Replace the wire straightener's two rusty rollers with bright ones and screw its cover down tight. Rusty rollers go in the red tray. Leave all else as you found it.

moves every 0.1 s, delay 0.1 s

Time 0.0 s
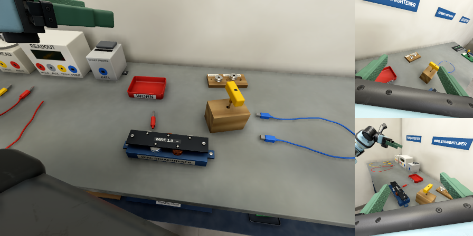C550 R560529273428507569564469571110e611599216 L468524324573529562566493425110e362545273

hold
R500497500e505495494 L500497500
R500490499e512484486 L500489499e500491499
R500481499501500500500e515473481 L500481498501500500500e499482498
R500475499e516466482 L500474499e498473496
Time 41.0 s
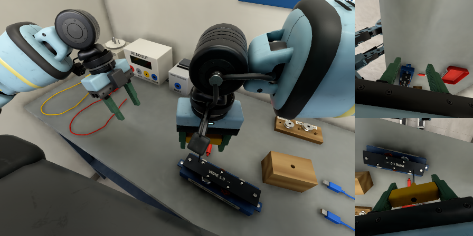C550 R517583295501600500402501521075e588521268 L467585325529594482552500585056e387563303

R515497491500557500500e513485488
R514498491500557500500
R514498491500557500500
R514498492500557500500
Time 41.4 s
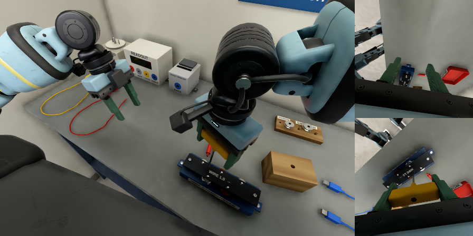C550 R523581291500600499452501588075e593515263 L467585325529594482552500585056e387563303

R515500492500557500500e508484487
R514500492500557500500e507482486
R514499491500557500500e507484486
R514500491500557500500e507485486
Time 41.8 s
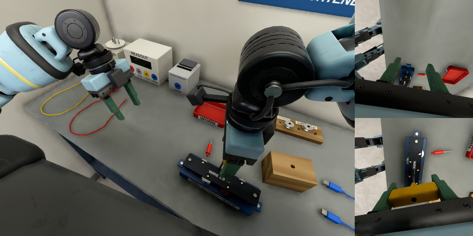C550 R529581287499600500535500594075e598508257 L467585325529594482552500585056e387563303

R515500492500558499500e507484485
R514501491500557499500e504483485
R514501491500557500500e504483484
R514501491500558500500e503483484
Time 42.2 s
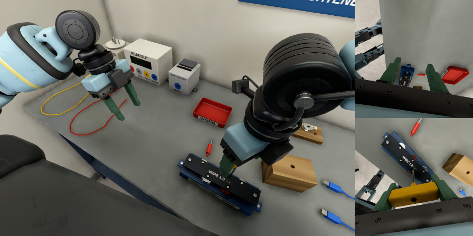C550 R535582283500600500594500535075e600502250 L467586325529594482552500585056e387563303

R515502491500557499500e501483485
R515503492500557499500e499484485
R514503492500557500500e498484485
R514504491500557500500e499486486
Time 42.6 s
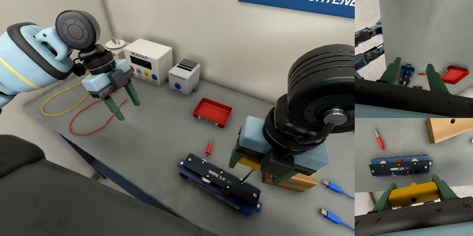C550 R542583280500600501587500451075e601494243 L467586325529594482552500585056e387563303

R513504492500555500500e510500491
R512504492500550500500e522519497
R510503494500540499500e524523499
R508502496500529499500e515514498
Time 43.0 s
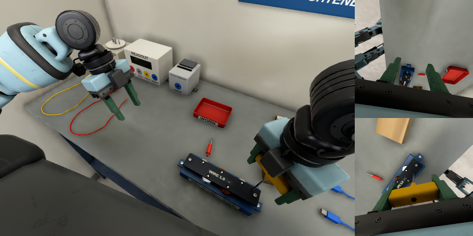C550 R547584276500600501534501406075e606495239 L467586325529594482552500585056e387563303

R504501498500516500500e506505498
R500500499500506500500
hold
hold
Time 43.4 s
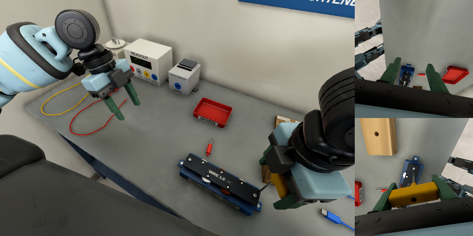C550 R549585275500600501497501400075e609498239 L467585325529594482552500585056e387563303

R500501500500502501500
R500502500499505501500
R501503500499507500500
R501503500499507500500
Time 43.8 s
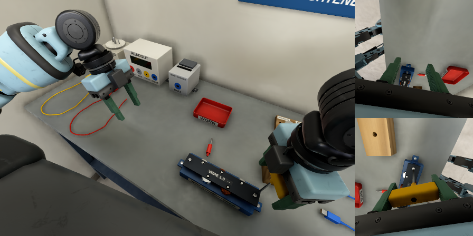C550 R549585275500600500495500400075e609499239 L467586325529594482552500585056e387563303

R500502500499506501500
R500502500499505501500
R500503500
R500504500500501500500
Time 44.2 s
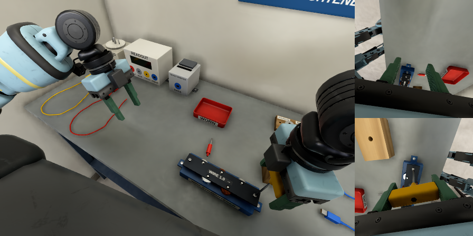C550 R549587275499600499484498401075e609499239 L467586325529594482552500585056e387563303

R500504500
R500504500
R500503500
R500504500500496500500
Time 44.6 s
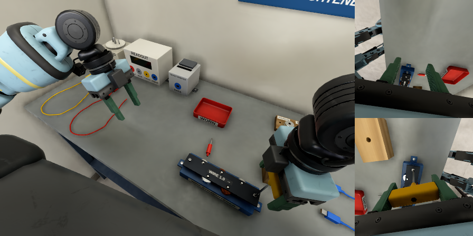C550 R549588275499600499483498401075e609499240 L467586325529594482552500585056e387563303

R500504500500477500500
R500504500500461500500
R500504500500470501500
hold
